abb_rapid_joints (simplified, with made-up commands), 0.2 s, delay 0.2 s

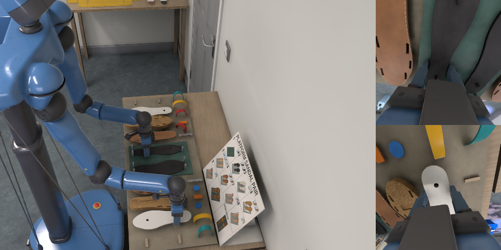R joints 18 16 80 0 -96 -15, 513 -357 54, 0 0 -100, -5 -100 0, 59. L joints -25 1 95 0 -96 29, 408 60 31, 1 0 -100, 6 -100 0, 51. Torso joints 776. Base. Camera 378 -1263 1526, 13 70 -70, 99 -14 4
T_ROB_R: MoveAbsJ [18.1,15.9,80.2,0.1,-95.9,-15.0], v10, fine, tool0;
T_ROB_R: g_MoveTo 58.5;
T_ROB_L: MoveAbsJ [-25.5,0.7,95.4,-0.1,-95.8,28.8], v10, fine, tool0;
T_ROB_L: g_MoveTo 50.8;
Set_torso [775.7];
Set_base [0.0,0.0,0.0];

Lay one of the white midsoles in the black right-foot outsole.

T_ROB_R: MoveAbsJ [16.5,15.0,92.1,0.1,-106.8,-22.0], v300, fine, tool0;
T_ROB_R: g_MoveTo 48.5;
T_ROB_L: MoveAbsJ [-24.5,0.6,98.1,-0.1,-98.4,27.8], v80, fine, tool0;
T_ROB_L: g_MoveTo 70.4;
Set_base [0.1,-0.1,0.0];
